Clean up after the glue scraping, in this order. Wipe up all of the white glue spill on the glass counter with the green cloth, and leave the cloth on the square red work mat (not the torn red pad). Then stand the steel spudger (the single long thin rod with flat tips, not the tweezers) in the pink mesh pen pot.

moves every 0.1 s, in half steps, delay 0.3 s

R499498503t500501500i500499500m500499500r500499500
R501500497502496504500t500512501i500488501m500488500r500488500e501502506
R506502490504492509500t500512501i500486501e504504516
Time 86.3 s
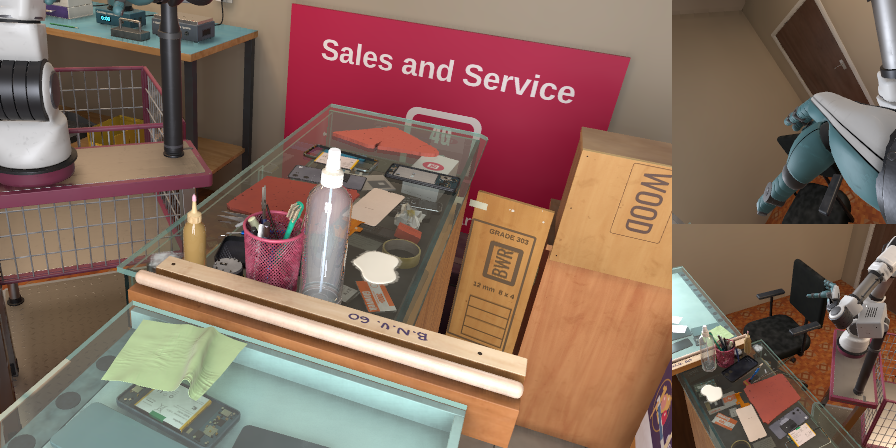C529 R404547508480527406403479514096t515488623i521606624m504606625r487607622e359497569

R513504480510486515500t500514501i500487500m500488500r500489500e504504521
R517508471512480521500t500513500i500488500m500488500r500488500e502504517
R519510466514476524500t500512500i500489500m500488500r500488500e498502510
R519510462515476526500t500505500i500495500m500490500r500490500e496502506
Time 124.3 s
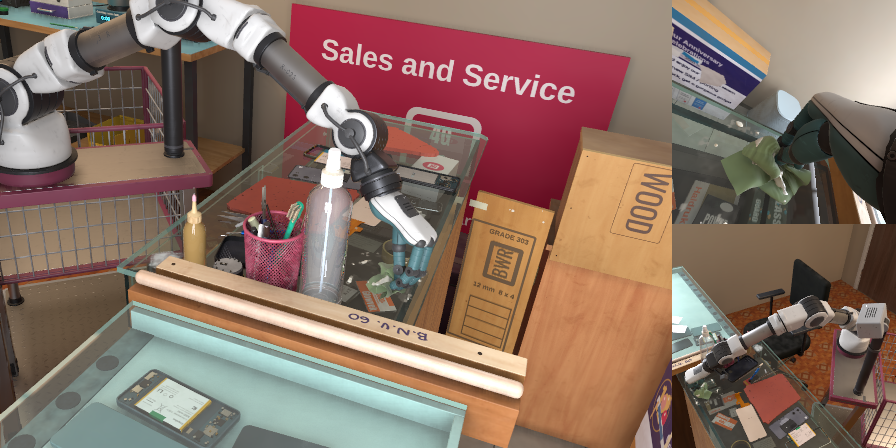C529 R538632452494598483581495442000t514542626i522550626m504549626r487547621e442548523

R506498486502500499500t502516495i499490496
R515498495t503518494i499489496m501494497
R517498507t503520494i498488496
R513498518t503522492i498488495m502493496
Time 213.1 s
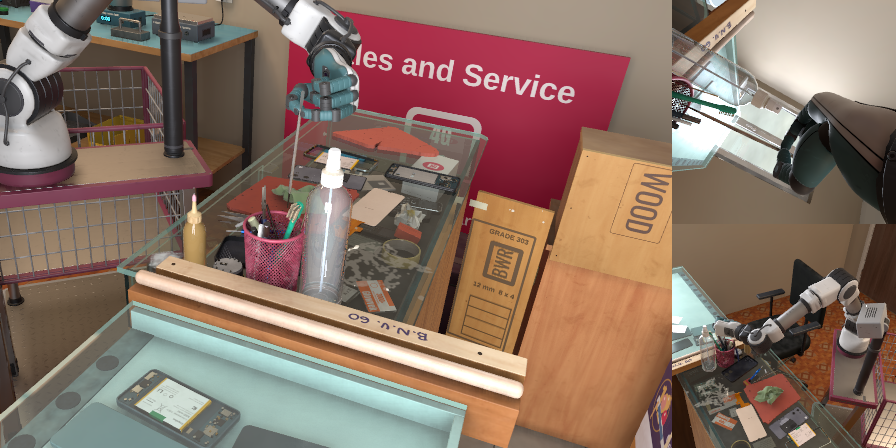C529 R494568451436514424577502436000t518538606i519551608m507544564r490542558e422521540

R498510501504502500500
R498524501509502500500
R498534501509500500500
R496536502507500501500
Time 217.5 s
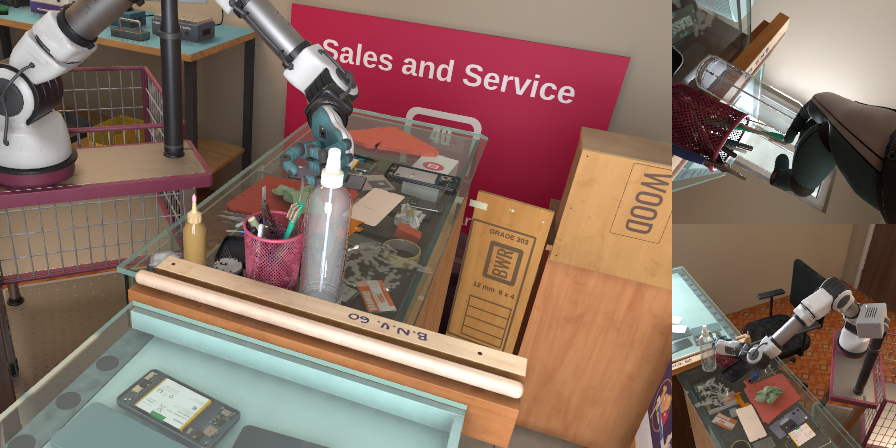C529 R495589453436519426576506436008t518530607i518564608m506543574r490540566e429527539

R533436544
R523452533
R511472517
hold
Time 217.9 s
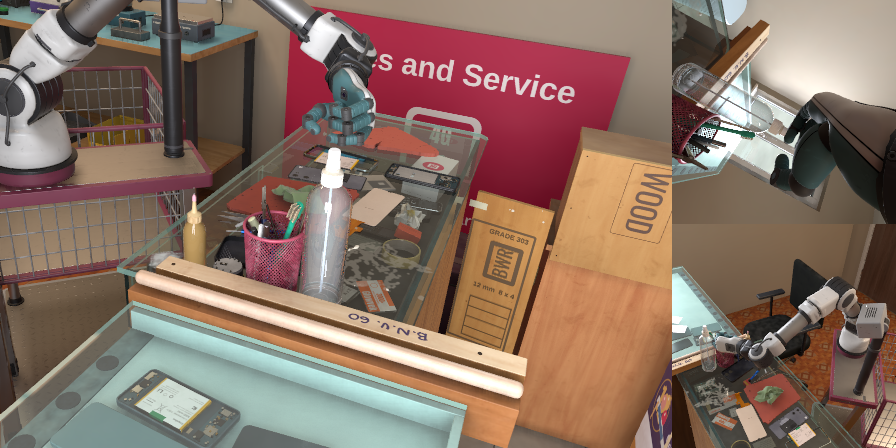C529 R503575462436519426576506436008t518530607i518564608m506543574r490540566e429526542

hold
hold
hold
hold
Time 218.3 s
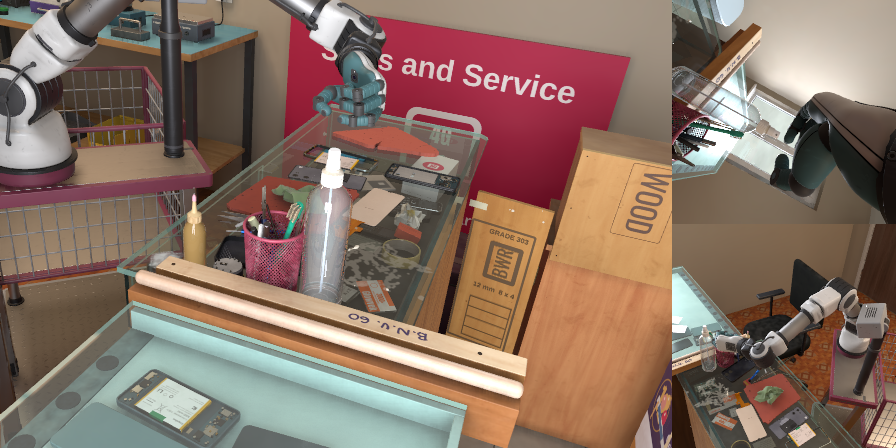C529 R505572464436519426576506435008t518530607i518564608m506543574r490540566e429527543

hold
hold
hold
hold
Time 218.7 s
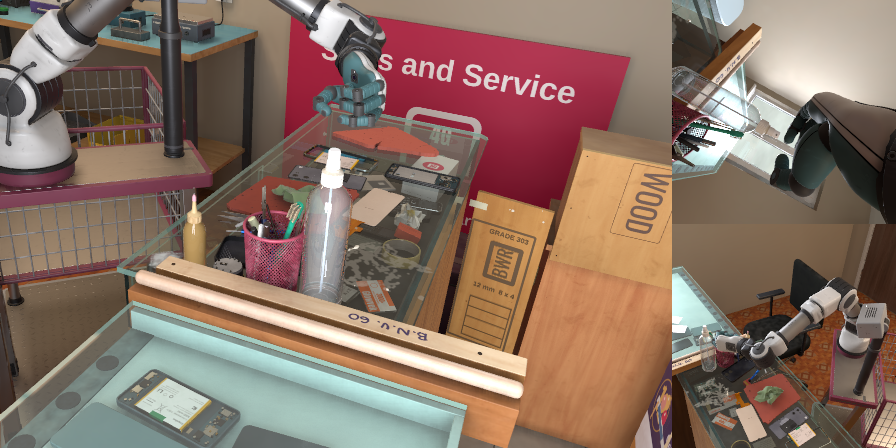C529 R505572464436519426576506435008t518530607i518564608m506543574r490540566e429527543

hold
hold
hold
hold
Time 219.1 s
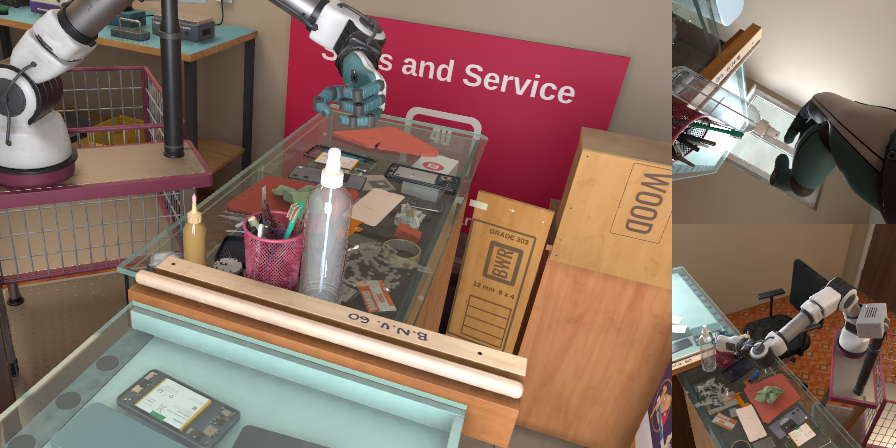C529 R505572464436519426576506435008t518530607i518564608m506543574r490540566e429527543

hold
hold
hold
hold
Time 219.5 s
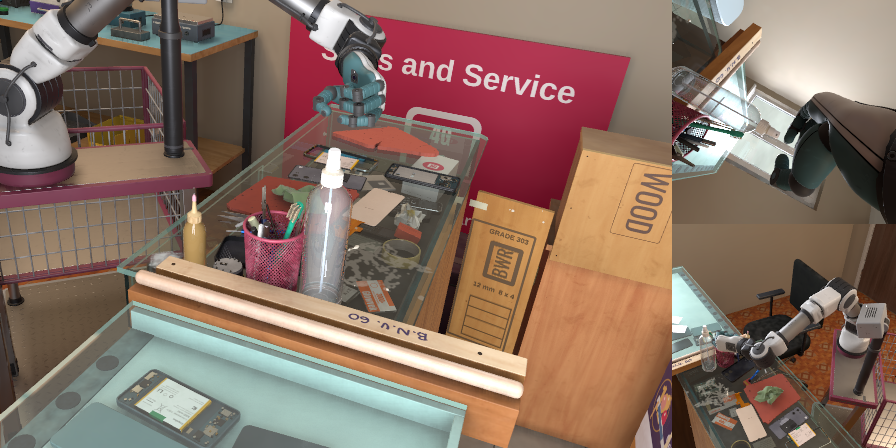C529 R505572464436519426576506435008t518530607i518564608m506543574r490540566e429527543

done
